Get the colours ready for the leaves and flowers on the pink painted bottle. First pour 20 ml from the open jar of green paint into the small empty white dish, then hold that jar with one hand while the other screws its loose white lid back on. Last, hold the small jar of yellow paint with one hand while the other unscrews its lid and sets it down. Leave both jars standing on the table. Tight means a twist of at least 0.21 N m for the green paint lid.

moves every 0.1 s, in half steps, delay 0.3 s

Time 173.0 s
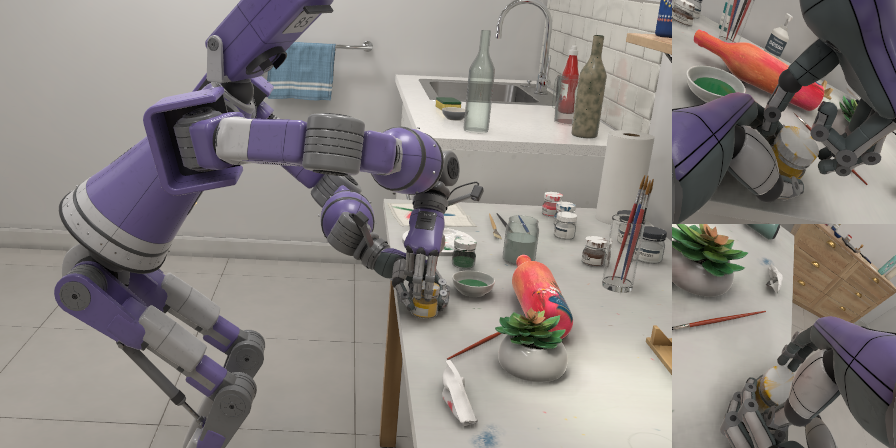C518 R546633575500600500472500404054t515512625i524580625m506580626r490540566e500563552 L546641575521546414403500476041t516484624i524428625m507427625r490457556e504621685

Rt500504500i500495500m500495500
Rt500505500i500498500m500494500
Rt500505499i500498499m500498499
Rt501513498i499494499m500495498r500500498
Rt502520496i499491498m500491497r500500497
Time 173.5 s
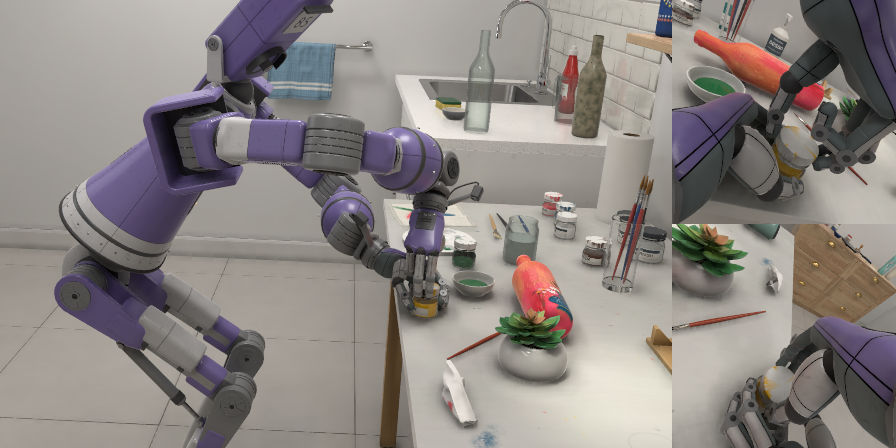C518 R546633575500600500472500404043t515516625i524573626m506573626r490540566e500563552 L546641575521546414403500476041t516483624i524428625m507427625r490457556e504621685

R500500500500496500500t502520496i499490498m500490497
R500500500500482500500t502521496i499488498m500489497r500500497
R502498499500466500500r500500497
R500498500500454500500t500521496
R501500502500446500500i498489498r500500497
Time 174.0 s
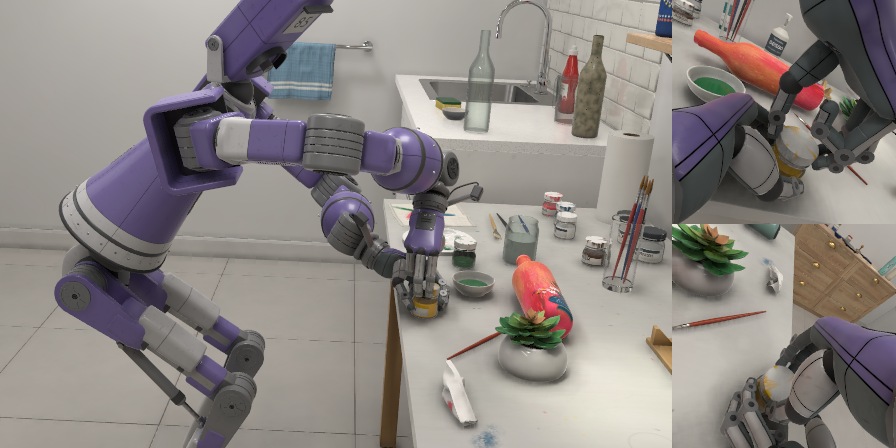C518 R546633575500600500475500403040t515518624i524573625m506572625r490540563e500563552 L546641575521546414403500476041t516483624i524428625m507427625r490457556e504621685

R501500502500440500500e471490472
R500500500502444499500
R500500500502466499500r500501498
hold
hold
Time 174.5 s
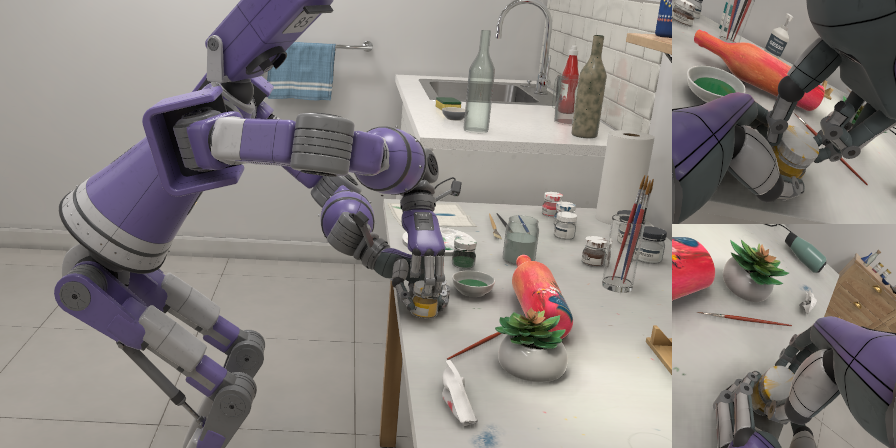C518 R546633575500600500521500402040t515518624i524572625m506572625r490540559e493561545 L546641575521546414403500476041t516484624i524428625m507427625r490457556e504621685

Rr500501499
hold
hold
hold
R500500500500472500500
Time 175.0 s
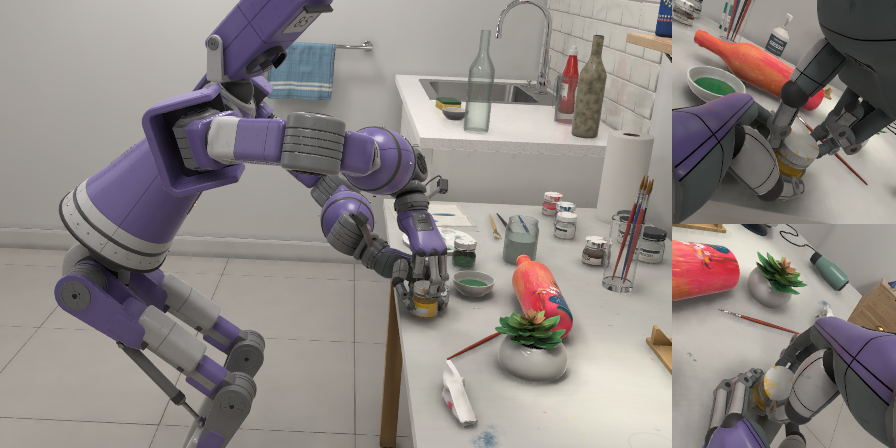C518 R546633575500600500530500405040t515518624i524572626m506572625r490542557e492562544 L546641575521546414403500476041t516483624i524428625m507427625r490457556e504621685

R500500500500444500500
R500500500500424500500
R501500502500412500500
R500500500500402500500
R500500500500398500500 Lt500470493m499516495
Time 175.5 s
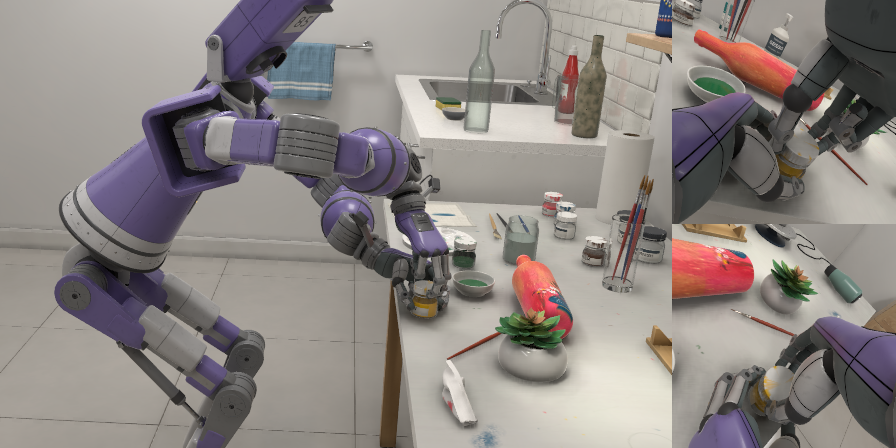C518 R546633575500600500555500416040t515518624i524572626m506572625r490542556e485563539 L546641575521546414403500476041t516483624i524428625m507427625r490457556e504621685

R500500500500396500500
R500500500503400500500e434530472 Lt501469492
R500500500503408500500 Lt502466490i498515496m499518494
R500500500502416499500 L500502500501500502500t502468491i498514497m499517494
R501500502500420497500 Lt503463489i498517496m499519493
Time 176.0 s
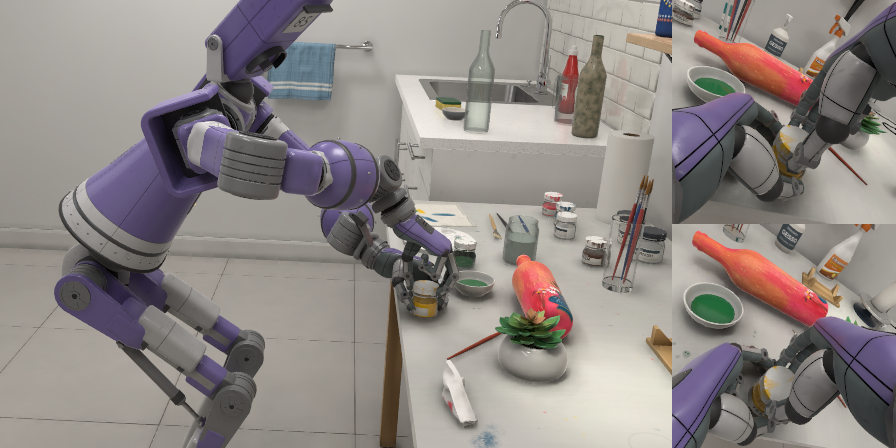C518 R546632575499600500600501492040t515518624i524572626m506572625r490542556e465569527 L546641575521546414403500476041t515484624i524429625m506427625r490457556e504621685

R502500499500422497500 Lt504459486i498518495m500521492
R500500500500422500500e525494506 Lt504458486i497519495
R500500500500418500500
R501498502502408499500
R500500503502402499500e563498527
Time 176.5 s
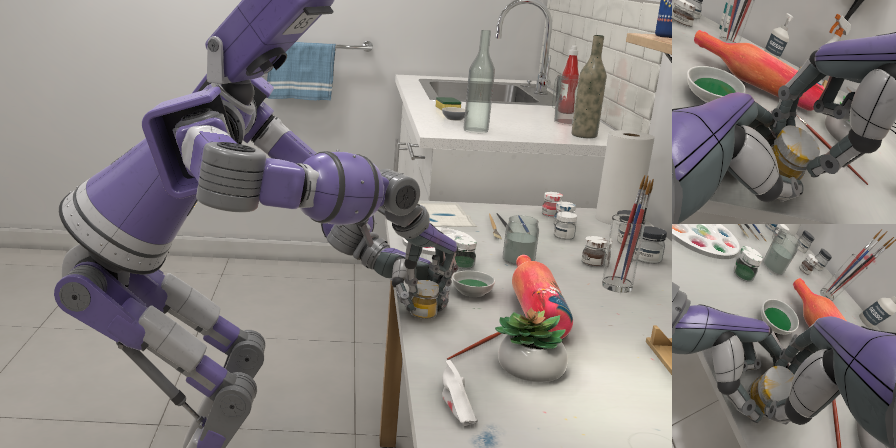C518 R546632575499600500578501563040t515518624i524573626m506572626r490542556e464571527 L546641575521547414403500476041t515484624i524429625m507427624r490457556e504621685

R497500502500398500500t499521496r500501499
R497500502500394500500
R498500501500392500500e592502559
R498500501498394501500
R498500501498394501500
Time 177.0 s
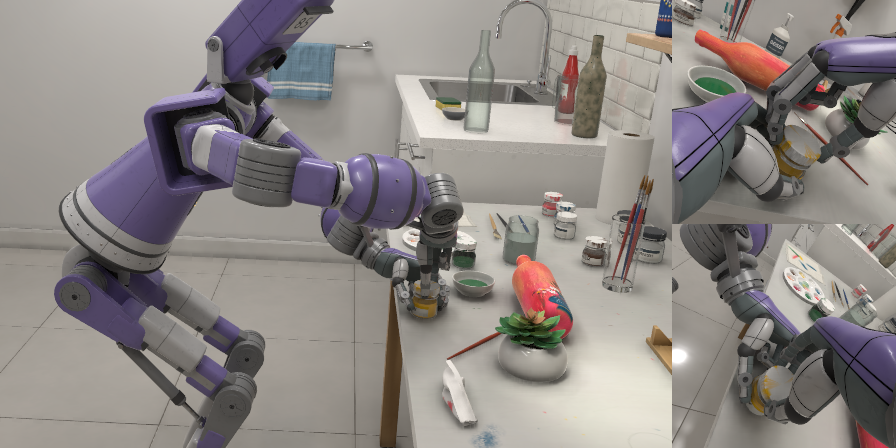C518 R546632575500600500502500600040t516518625i524572626m506572626r490543556e482571535 L546641575521547414403500476041t516484624i523429626m507427624r490457556e504622685

R497500500498392501500e568498567
R499500498497392500500
R499500498496400501500
R499500498496412501500e529490538
R499498498496436501500
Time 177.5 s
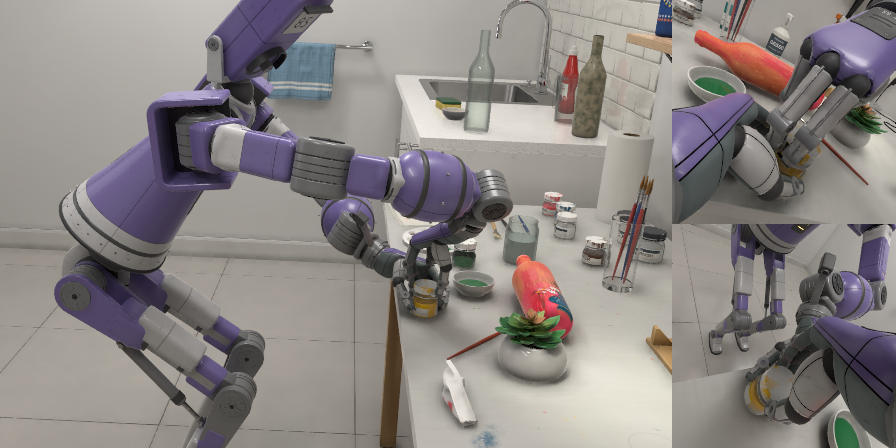C518 R546632576501600502418500557040t515518625i524573626m506572626r490543555e500571551 L546641575521547414403500476041t516484624i524429626m507427624r490457556e504621685

R499494498497468500500
R500492500
R502488499
R502488499498500501500
hold
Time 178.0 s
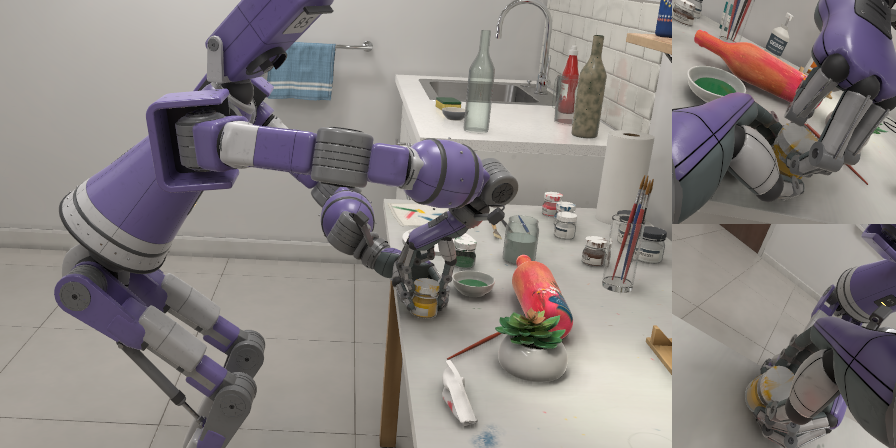C518 R546631576501600501400501504040t514518624i524572626m506572626r490543555e504569556 L546641575521547414403500476041t516484624i524429626m507427624r490457556e504621685

hold
R499500498
hold
R501494494500504500500t502519496i499490498m500490497
R504480482500514500500t502518497i499491498m500491497
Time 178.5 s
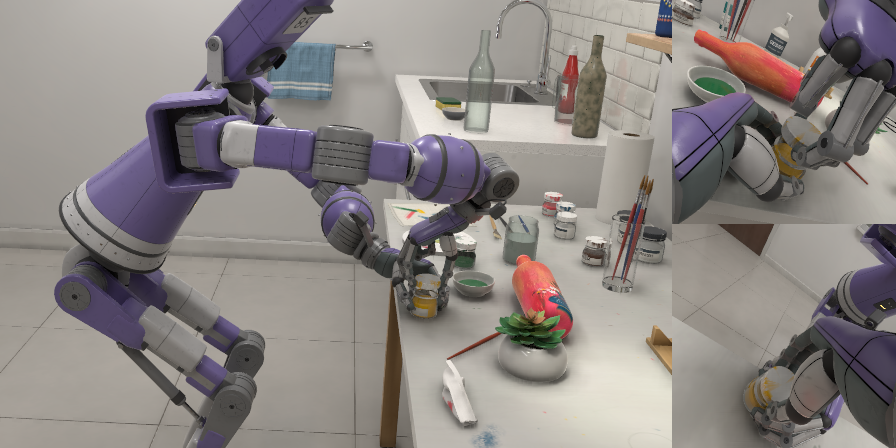C518 R546629575500600500400500504040t513518624i524572626m506572626r490543555e504568556 L546641575521547414403500476041t516484624i524429626m507427624r490457556e504621685

R508474464500526500500t502517497i499492498m500492497
R515484444500540500500t502516497
R520500430500550500500t502515497
R517514427500552500500 Lt501464489i498516495m499518494
R514530439500542500500i499493499m500493498 Lt501466490i499515496m499517495
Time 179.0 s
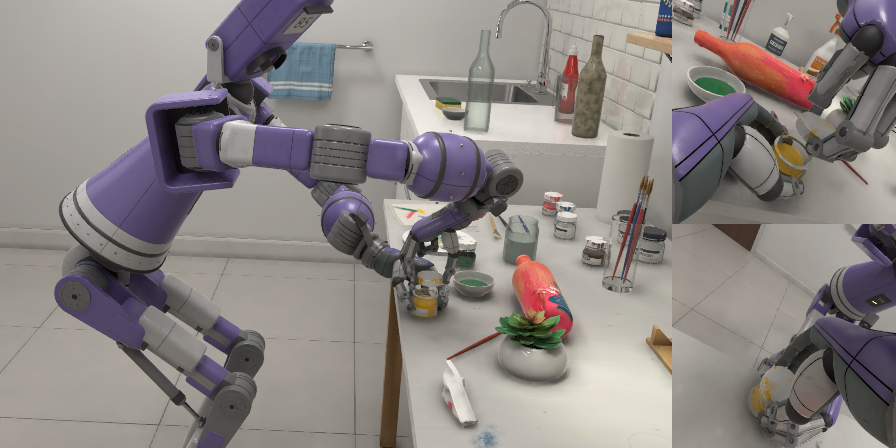C518 R547626570500600500402500518040t514517624i524572625m507572626r490543555e503568555 L546641575521547414403500476041t516484624i523429626m507427624r490457556e504621685

R510554463500524500500t501515498e511528514 Lt502462488i498517495m499519494
R506568485499510498500
R502564496497504500500
R500550500 Lt503458486i497518495m499521493
R500534500
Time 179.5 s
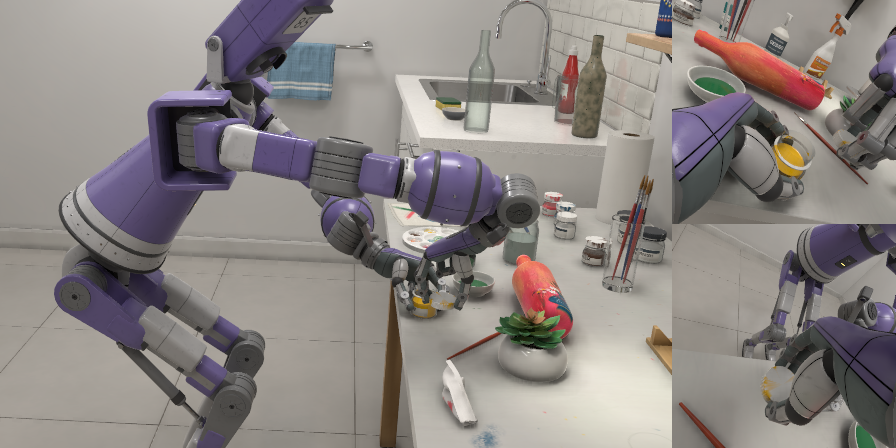C518 R550634555500600501414499552040t515517624i524572625m507572625r490543555e505576557 L546641575521547414403500476041t515484624i524429625m506427624r490457556e504622685

R500520500
hold
L502502499t502460487i498518495m500520493
hold
Lt503458485i498519494m500521492
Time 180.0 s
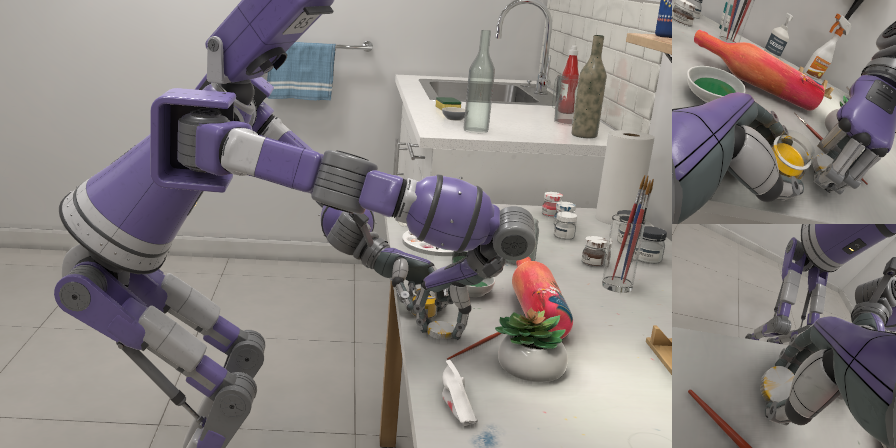C518 R551643555500600500415500553040t515517624i524572625m507572625r490543555e505580558 L546641575521547414403500476041t515484624i523429625m506427625r490457556e504621685

Rt501509499i499496499m500496499 Lt501474494i499511497m499513496
Rt500501500i500499500m500499500 Lt500495500i499502500m499503500
Rt500499500i500501500m500501500 Lt500501500i499499500m499499500
R502506499t500499500i500502500m500502500 Lt500501500i499498500m500499500
Rt500498500i500503500m500503500 Lt500501500i500498500m500498500
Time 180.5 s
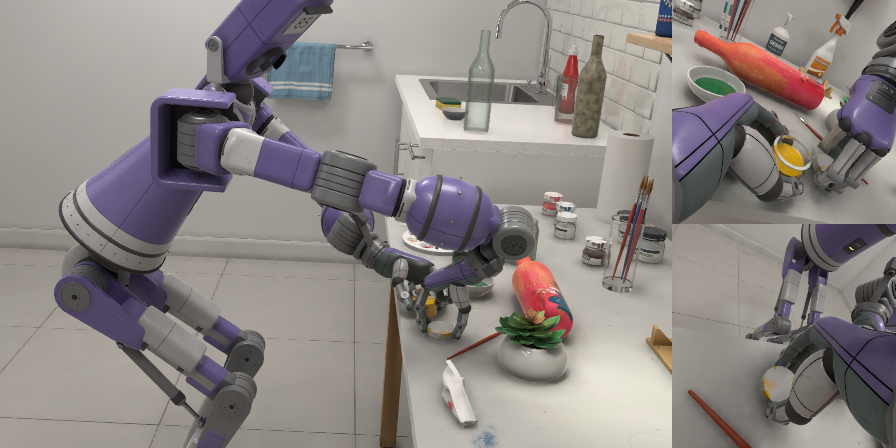C518 R551643555500600500415500552040t515517624i524572625m507572625r490543555e505580558 L546641575521547414403500476041t515484624i524429625m506427625r490457556e504621685

R500506500t500497500i500503500m500503500 Lt500501500i500498500m500498500
Rt500492500i500510500m500510500r500499503 Lt500505499i500493500m500492500r500501503
Rt500488500i499514500m500514500r500499505 Lt500508499i500488500m500488500r500502506
Rt500488500i499515500m500514500r500499505 Lt500510500i500486500m500486501r500503507
Rt500492500i499511500m500511500r500499505 Lt500506500m500492500r500502506
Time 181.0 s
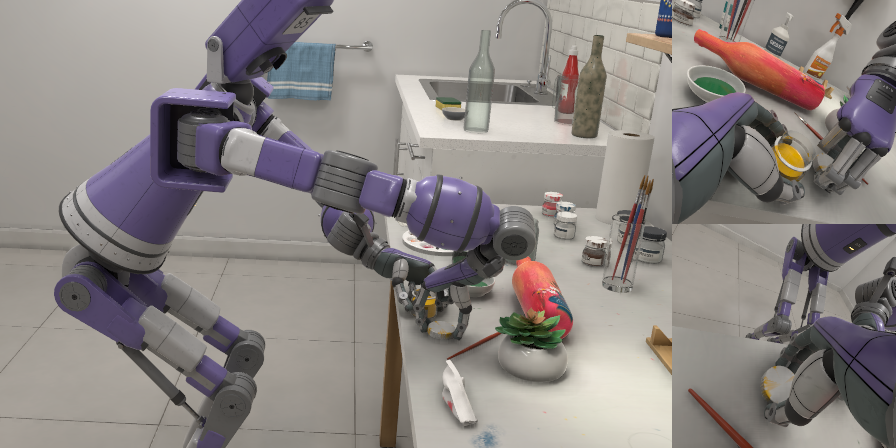C518 R551644555500600500415500552045t515515624i524575625m507575625r490543555e506580558 L546641575521547414403500476048t515487625i524425626m506424625r490457556e504622685

Rt500496499r500499505 Lr500501504
Rt500499500m500503501r500499505 Li500498500r500500503
Rt500507500i500496500m500497500r500499502
Rt501513500i500493500m500494500r500500498
Rt501516500i500491500m500492500
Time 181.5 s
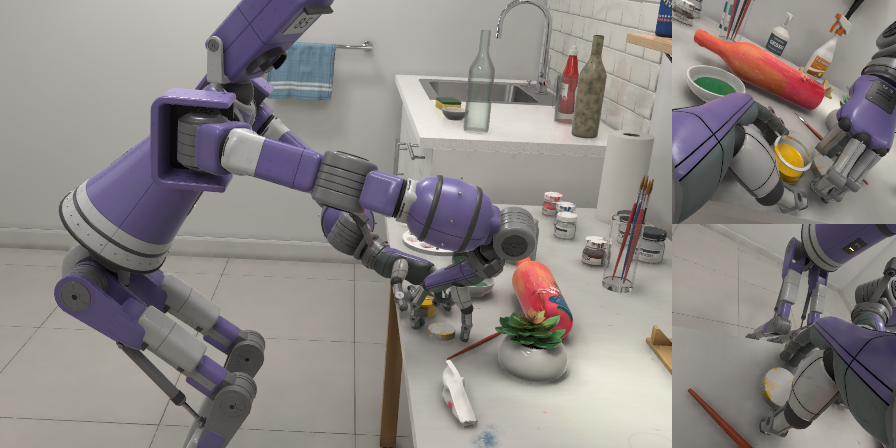C518 R551644555500600500415500552073t515502624i523591625m506590624r490541564e506580559 L546641575521547414403500476072t515497624i524410626m506410625r490460565e504622685

Rt501514500i500492500m500492500r500500497
Rt500510500i500493500r500500497
Rt500504500i500497500m500499500
Rt499500500i501500500m500502500r500500497
Rt500498500i500501500r500501498
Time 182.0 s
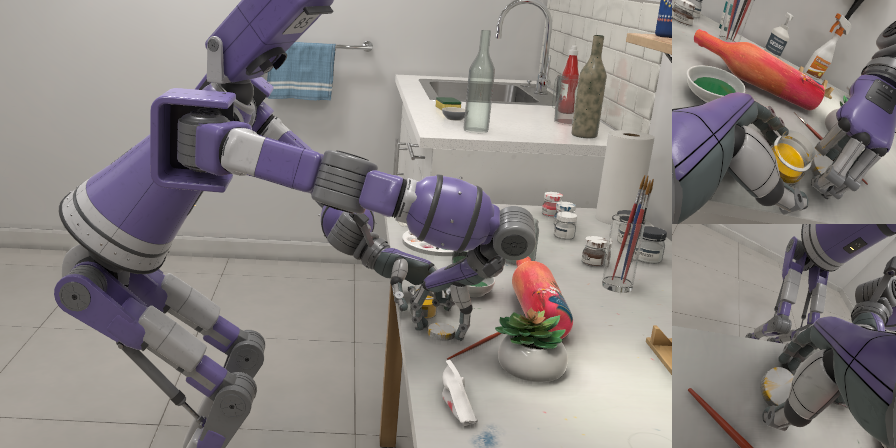C518 R551644555500600500415500552053t515514624i523583625m506581625r490541562e506580558 L546641575521547414403500476072t515497624i524410626m506410625r490460566e504621685

Rt500497500i500502500m500503500
Rt500496500r500500501
Rr500500502
Rt500495500i500503500r500499503
Rr500500503 L502502499
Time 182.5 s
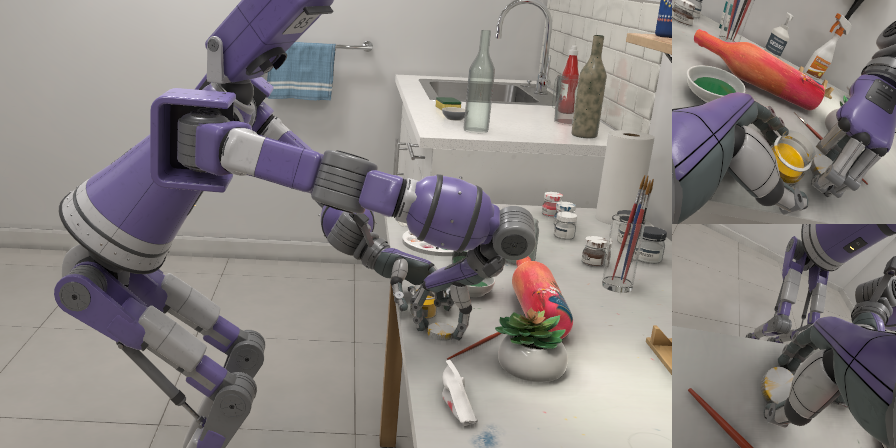C518 R551644555500600500415500553052t515515624i523582625m506583625r490542559e506580558 L546641575521547414403500476072t515497624i524410626m506410625r490460566e504622685

hold
Rm500501500r500500502
Rm500501501
hold
Rt500497500r500500501
